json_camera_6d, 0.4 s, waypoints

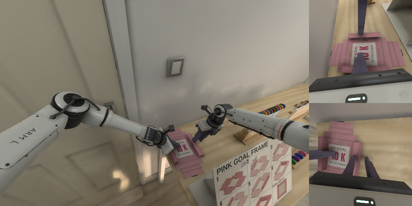R 261 222 670, -19 72 66, 95 -2 30, 35. L 136 251 651, 62 44 65, 38 56 -74, 0. Base. Camera 610, 0 -80 -60
{"right": {"position": [0.261, 0.222, 0.670], "rotation": [-0.231, -0.690, 0.686, 0.954, -0.021, 0.300], "gripper": 0.035}, "left": {"position": [0.136, 0.251, 0.651], "rotation": [0.688, -0.704, -0.174, 0.383, 0.557, -0.737], "gripper": 0.000}, "base": [0.000, 0.000, 0.000]}

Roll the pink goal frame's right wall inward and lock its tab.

{"right": {"position": [0.236, 0.229, 0.669], "rotation": [-0.231, -0.686, 0.690, 0.952, -0.012, 0.307], "gripper": 0.035}, "left": {"position": [0.135, 0.261, 0.658], "rotation": [0.697, -0.700, -0.158, 0.386, 0.551, -0.739], "gripper": 0.000}, "base": [0.000, 0.000, 0.000]}
